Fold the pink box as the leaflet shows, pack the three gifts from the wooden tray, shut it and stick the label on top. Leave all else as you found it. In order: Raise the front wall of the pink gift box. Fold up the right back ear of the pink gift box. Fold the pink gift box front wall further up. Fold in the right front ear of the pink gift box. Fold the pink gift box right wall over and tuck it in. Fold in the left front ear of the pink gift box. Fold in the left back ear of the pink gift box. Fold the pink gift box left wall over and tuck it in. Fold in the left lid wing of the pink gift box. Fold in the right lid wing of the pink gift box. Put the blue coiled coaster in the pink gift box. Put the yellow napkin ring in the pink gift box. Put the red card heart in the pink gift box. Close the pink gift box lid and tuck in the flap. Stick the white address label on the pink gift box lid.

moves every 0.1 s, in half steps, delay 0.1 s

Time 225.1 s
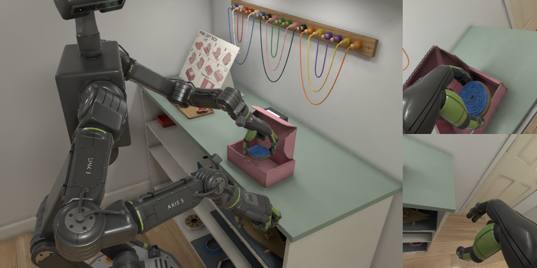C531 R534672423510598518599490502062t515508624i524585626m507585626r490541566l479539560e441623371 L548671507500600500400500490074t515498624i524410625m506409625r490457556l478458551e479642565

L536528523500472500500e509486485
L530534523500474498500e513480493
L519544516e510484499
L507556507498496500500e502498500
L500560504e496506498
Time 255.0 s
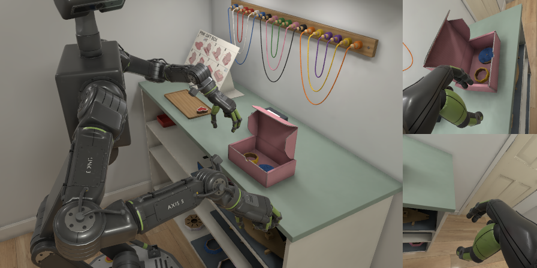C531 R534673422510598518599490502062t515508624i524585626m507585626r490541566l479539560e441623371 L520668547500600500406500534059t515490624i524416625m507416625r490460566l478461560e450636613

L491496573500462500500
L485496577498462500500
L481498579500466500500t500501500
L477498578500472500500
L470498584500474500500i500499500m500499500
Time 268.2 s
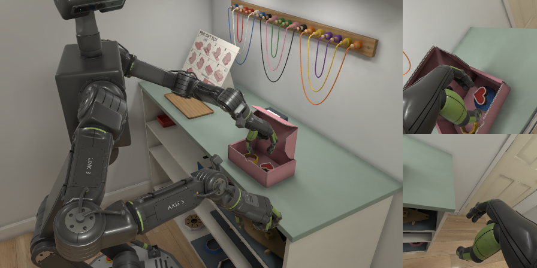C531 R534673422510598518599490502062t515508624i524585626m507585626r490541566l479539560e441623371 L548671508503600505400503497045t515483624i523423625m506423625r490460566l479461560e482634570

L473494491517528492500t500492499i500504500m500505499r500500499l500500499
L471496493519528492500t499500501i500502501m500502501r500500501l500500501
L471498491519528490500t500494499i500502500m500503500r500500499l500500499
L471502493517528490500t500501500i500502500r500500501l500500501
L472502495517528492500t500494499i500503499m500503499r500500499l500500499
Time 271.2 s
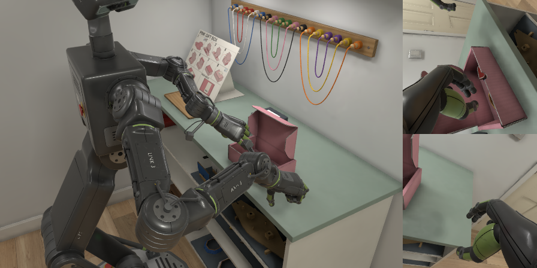C531 R559673448505598519596490526062t515508624i524585626m507585626r490541566l479539560e480623376 L535673524547575547429500571013t515467624i523439625m506439625r490460566l478461560e470626591

hold
L496498500
hold
hold
hold
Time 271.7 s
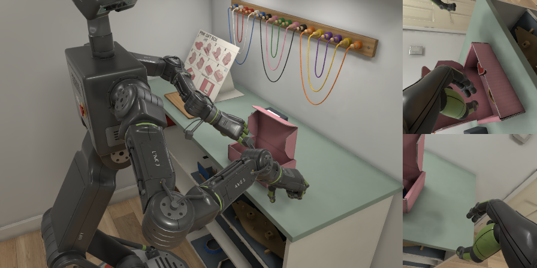C531 R559672450505598520596490527062t515508624i524585626m507585626r490541566l479539560e482623377 L534672526547574548428500570013t515467624i523439625m506439625r490460566l478461560e469626592

hold
hold
hold
hold
Le496512498
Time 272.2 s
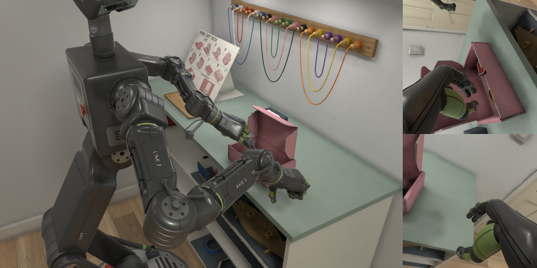C531 R559673450505598520596490527062t515508624i524585626m507585626r490541566l479539560e482623377 L534672526547574548428500570013t515467624i523439625m506439625r490460566l478461560e469626592

L498498500e482542494
Le471568489
Le465576483
L498498502e464574477
Le465568471
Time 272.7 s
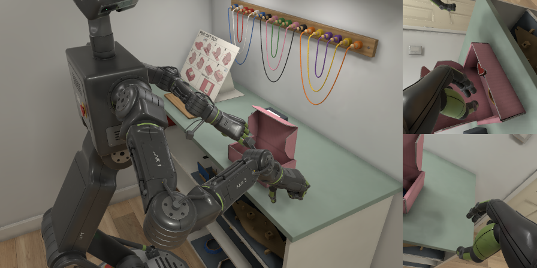C531 R559673450505598520596490527062t515508624i524585626m507585626r490541566l479539560e482623377 L534673526546575548428500570013t515467624i523439625m506439625r490460566l478461560e464638590

Le463568464
Le464566458
Le462562452
L498496502e463558446
L498496502e463552442
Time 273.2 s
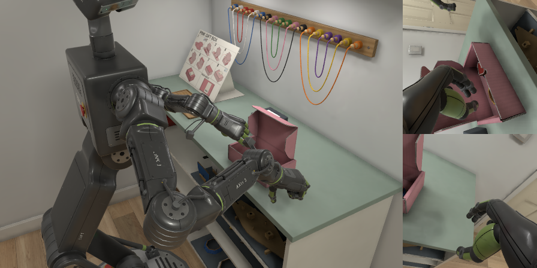C531 R559673450505598520596490527062t515508624i524585626m507585626r490541566l479539560e482623377 L534673526546575548428500570013t515467624i523439625m506439625r490460566l478461560e453656579

Le467544445
hold
hold
hold
L498498502
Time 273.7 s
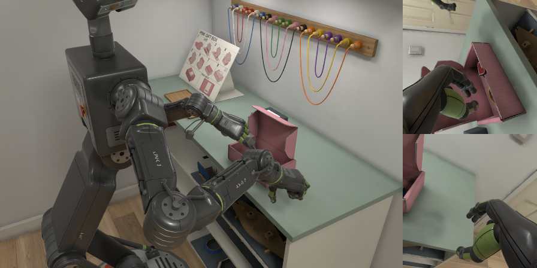C531 R559673450505598520596490527062t515508624i524585626m507585626r490541566l479539560e483623377 L534672526546575548428500570013t515467624i523439625m506439625r490460566l478461560e447665570

hold
Re494514503
Re485544513
Re478570522
Re477580532
Re478580540
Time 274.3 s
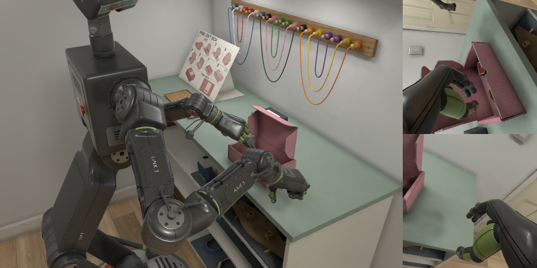C531 R559673450505598520596490527062t515508624i524585626m507585626r490541566l479539560e480631380 L534673526546575548428500570013t515467624i523439625m506439625r490460566l478461560e447665570

Re482578546
Re483576553
Re486574559
Re490570567
Re495566572
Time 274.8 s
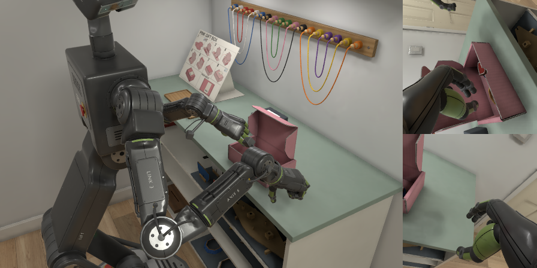C531 R559673450505598520596490527062t515508624i524585626m507585626r490541566l479539560e475653393 L534672526546574548428500570013t515467624i523439625m506439625r490460566l478461560e447664570

Re499560576
Re501550574
hold
Re503508514
hold
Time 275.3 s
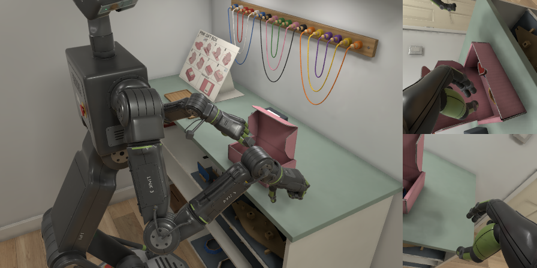C531 R559673450505598520596490527062t515508624i524585626m507585626r490541566l479539560e474667411 L534672526546575548428500570013t515467624i523439625m506439625r490460566l478461560e447665570

hold
R498496502
R505490513502498504500t500507500i500495500m500495500 L495500491502502496500
R522474546505492515500 L486508460507512491500
R539458574508488525500t500513500i500488500m500488500 L476516431509522487500
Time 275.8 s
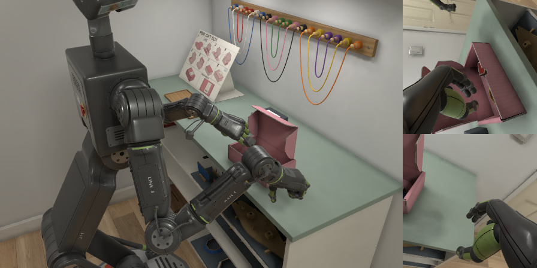C531 R560672451503598520596491527060t515510624i524585626m507584626r490541566l479539560e476667411 L534672525547574548429500570013t515467624i523439625m506439625r490460566l478461560e447665569

R546452585509486531500t500510500i500488500m500489500 L475518423512526483500
R546452585509486531500i500496500m500496499r500500499l500500499 L477522429514524481500
R546454587509486529500t500498500i500498500m500498500r500499500l500500499e610456567 L483528442514522481500
R548458587508486527500t500502500i500494500m500495500l501500500e597454575 L494536461514516479500
R550470587506488521500t500503500i500494500m500495500l500500501e581454576 L509546489514508475500
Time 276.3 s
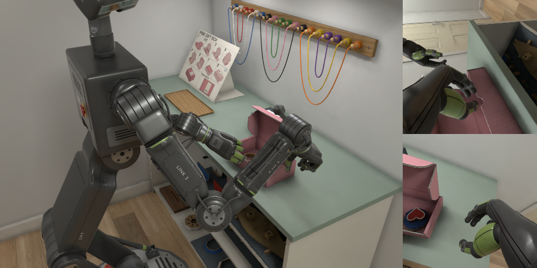C531 R571661473474593526591515540037t515522624i524573626m507573625r490540566l479539559e508657423 L530678506567559544445500584013t515467624i523439625m506439625r490460566l478461560e444668565

R556480586507492515500i500498499m500498499l500501500 L517548508514504477500
R560488586505496511500t500501500i500502500m500502500l500501500 L524532518507502485500
R562492586505496511500t500495500i500507500m500507500 L526514519
R564496588505496511500t500494500 L515504511
R556500588503496508500t500493500i500506500m500506500l500499500 L502498502500500500500
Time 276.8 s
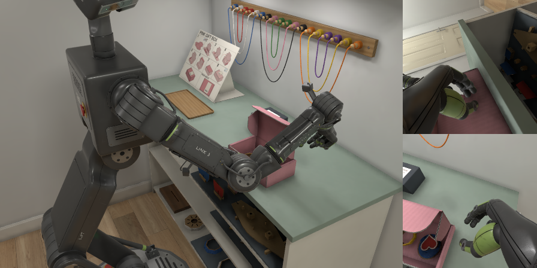C531 R586656497456586527583528548033t515523624i524571625m507571625r490540566l479540559e526643444 L536687508577544546449500586013t515467624i523439625m506439625r490460566l478461560e440669565

R532506589503496506500t500496500
R503512591
R478520588i500501500
R460522583
R453524572
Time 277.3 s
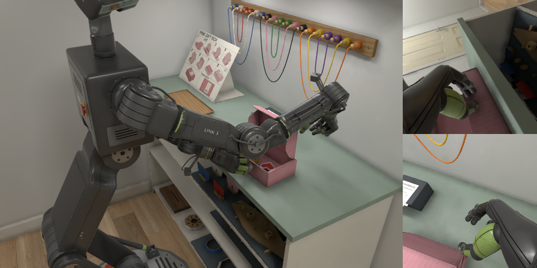C531 R591659522450582527580532552045t515517624i524577625m507577625r490540566l478539560e531632463 L537687508577544546449500586013t515467624i523439625m506439625r490460566l478461560e441669565

R457520556500500500500
R475510530
hold
hold
hold
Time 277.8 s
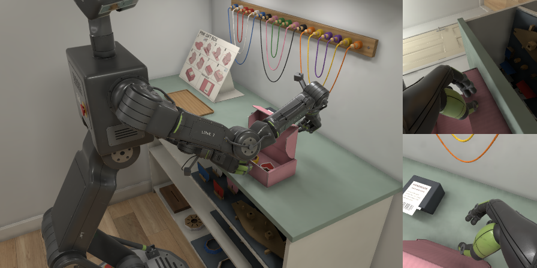C531 R583664533450582527580532551046t515517624i524577625m507577625r490540566l478539560e527637468 L536687508577544546449500586013t515467624i523439625m506439625r490460566l478461560e441669565

L498498502
R496498502
R494496501
hold
hold
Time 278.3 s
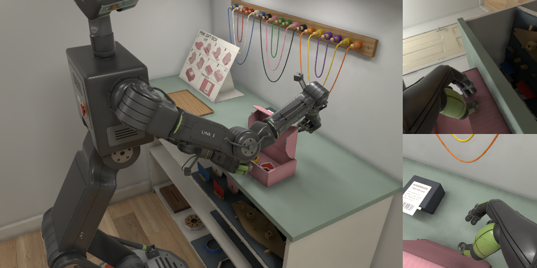C531 R583663533450582527580532551046t515517624i524577625m507577625r490540566l478539560e527638468 L537687508577544546449500586013t515467624i523439625m506439625r490460566l478461560e441669565

hold
R482498494497500506500
R467500489493498511500t500499500i500501500
R465504487486498521500e508488497
R473506487483500527500t500498500i500502500m500502500e520468502
R479508488483500529500i500501500e520460506
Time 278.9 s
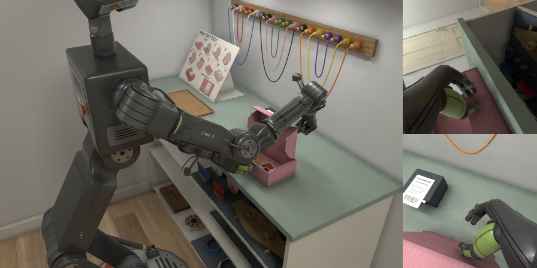C531 R578664531443579522576541550046t515516624i524578625m507577625r490540566l478539560e527638467 L537687508577544546449500586013t515467624i523439625m506439625r490460566l478461560e441669565

R481510490483500527500t500495500i500503500m500504500e517460512
R483512490486500521500t500494500i500503500e511472513
R481512490488500517500t499491500i500505500m500505500e507482513
R481512492489500515500t498491500
R484512495491500515500t498490500i500505500m500504500
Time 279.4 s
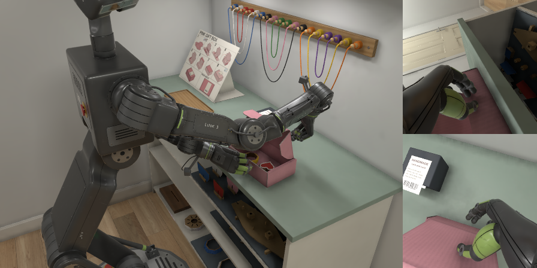C531 R573667528426566512564564542054t516513624i524582625m507582625r490540566l478539560e531630469 L536687508577544546449500586012t515467624i523439625m506440625r490460566l478461560e441669565

R486514495493500511500t498491500m500503500
R486512495495498508500t498490499i500505500m500505500
R487512493 Lm500499501
R486512495498500500500t497492499i500505500m500506500
R486514495498500500500i500504500
